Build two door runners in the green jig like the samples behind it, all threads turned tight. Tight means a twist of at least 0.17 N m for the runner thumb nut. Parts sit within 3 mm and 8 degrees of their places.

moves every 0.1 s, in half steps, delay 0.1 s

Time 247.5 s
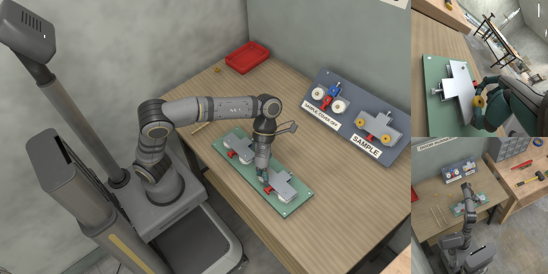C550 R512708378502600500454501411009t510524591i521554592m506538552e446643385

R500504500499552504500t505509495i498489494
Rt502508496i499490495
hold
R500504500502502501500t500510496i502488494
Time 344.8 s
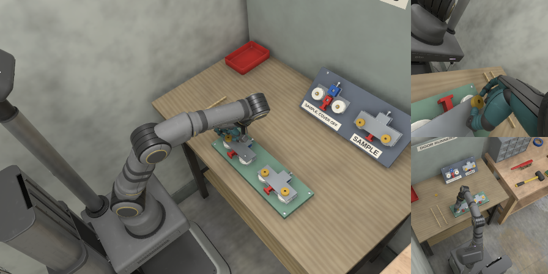C550 R486707414500600500410500544016t514519591i514559591m506536562e441648371

R500500500500490500500
R500498500
hold
hold
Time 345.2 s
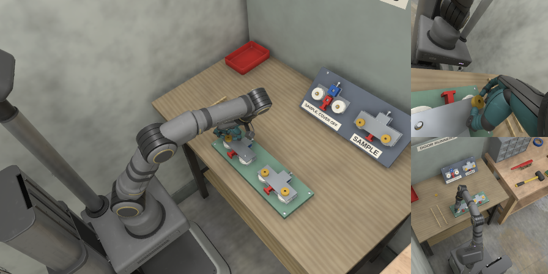C550 R485707414500600500405500532016t514519591i514559591m506536562e443650372

hold
Rt500505500i500495501
R498500499
R498500499500508500500i500495500
R500500500500520500500t500502499i501496498
R500500500500548500500t501512494i502487493m500500498
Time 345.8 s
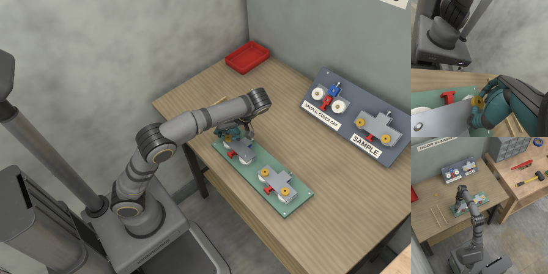C550 R485707414500600500405500533011t514522591i514556592m506536562e443650372

R500502500500576500500t502520489i504481488m500500497
R501502498500606500500t504523487i505479486
R501502498500626500500i504479487m500500497
R501502498502638501500t504522488i504480488
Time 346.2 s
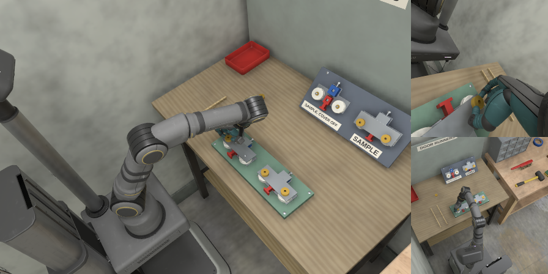C550 R485707414500600500423500564010t513523590i515554591m506537559e437646369

R501502498502642501500t504521489i503481489m500500497
R501502498502644501500t505519490i503482490
R501502498500644500500t504518491i502483491m500500497
R501504498500644500500t504516492i502485492
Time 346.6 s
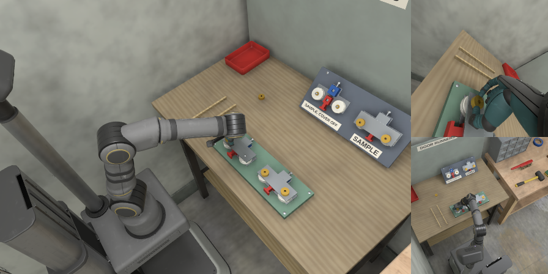C550 R486707414500600500492500600009t512523591i516554591m506537556e419639367

R499504497500642500500t504515493i502486493m500500498
R499504497500640500500t504514493m500501498
R498502499501636498500t505513494i499487494e409514546
R500502500501618498500
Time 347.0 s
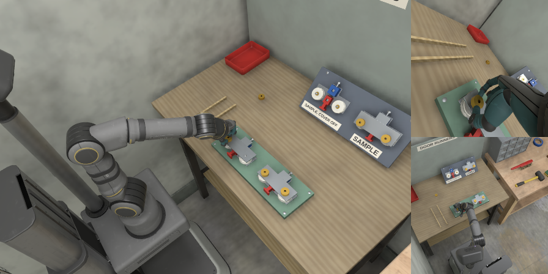C550 R486707414500600499567501574009t513524590i516555591m506537554e400638368

R500502500501594498500t504514493
R500502500501560498500
hold
R502502501500512500500
